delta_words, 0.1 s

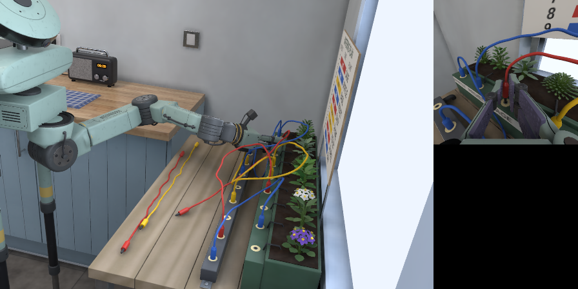R 241 499 1207, 89 26 37, 39 0 -92, 11. Base. Camera 628, 4 40 92, 100 -10 0

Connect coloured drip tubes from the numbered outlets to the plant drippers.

R left 1 down 6 near 1 close 11
